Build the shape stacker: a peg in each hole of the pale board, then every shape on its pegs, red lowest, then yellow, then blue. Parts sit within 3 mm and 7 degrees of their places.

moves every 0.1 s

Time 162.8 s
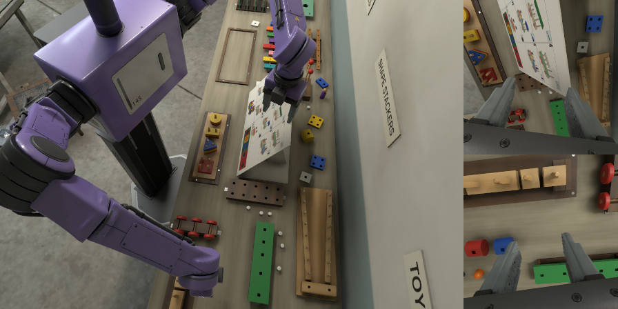C560 R483700268500600500506500600056e426588292 L532655372499600499585500448066e518582454

L562489536e507513522
L560505538e510518520
L557519539e511521518
L551534539e512525517
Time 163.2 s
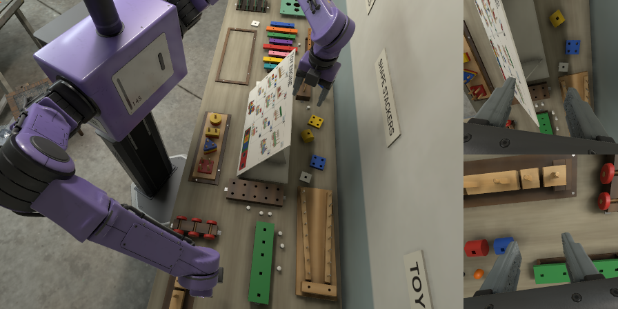C560 R483700268500600500506500600056e426588292 L557654387499600499585500448066e521588462

L544544538e512527516
L537553536e511528515
L532558535e510528513
L528561533501499499500e510529510
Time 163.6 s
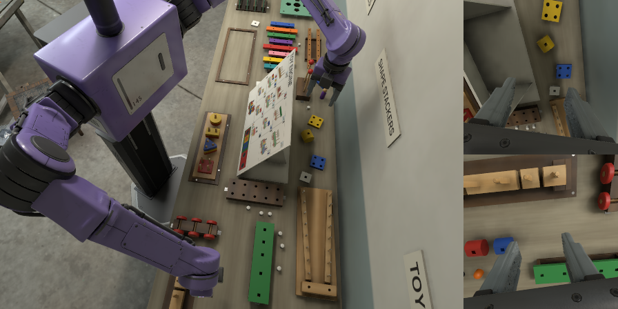C560 R483700268500600500506500600056e426588292 L572671400499600499585500448066e525598468

L525562532e509530509
L523564530
L521565529
L520566529
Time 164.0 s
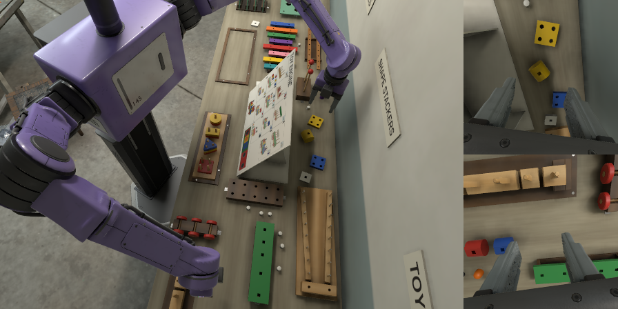C560 R483700268500600500506500600056e426588292 L580695411499600500586501449066e529609470

L518565528
L515562525
L513557521e506531493
L509547516500499499500e504527494
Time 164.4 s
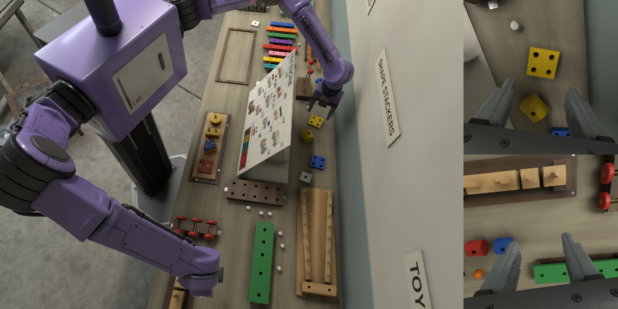C560 R483700268500600500506500600056e426588292 L586717421499600500586501449066e531620467

L506535510
L503520505
hold
hold
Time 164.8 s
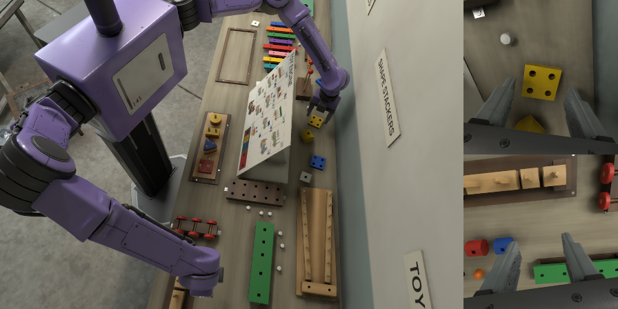C560 R483700268500600500506500600056e426588292 L588727424500600500587500450066e532625466

hold
L500505501
L501510502500499500500
L501516501
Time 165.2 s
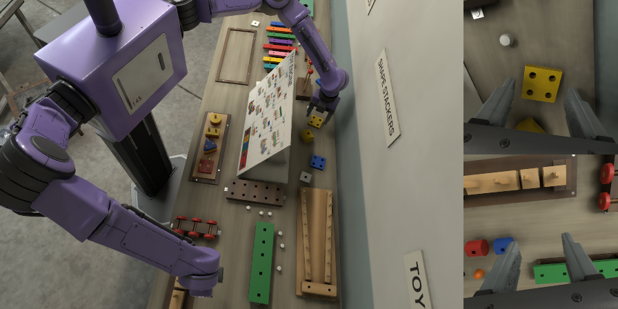C560 R483700268500600500506500600056e426588292 L588728424500600500587500450066e532626465

L500518500
L500516500
L500512500
L500506500
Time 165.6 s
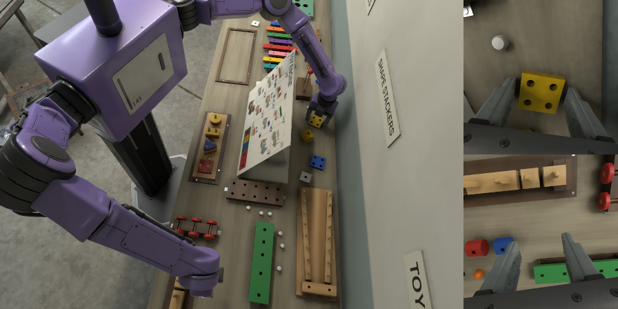C560 R483700268500600500506500600056e426588292 L588734424500600500587500451066e533630463

hold
hold
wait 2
L500500500500500500475
hold
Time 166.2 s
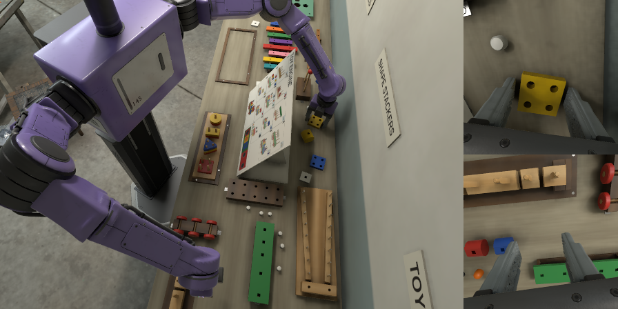C560 R483700268500600500506500600056e426588292 L588735424500600500587500451055e533630462

hold
hold
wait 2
L499481499500498500500
L498460498500496500500
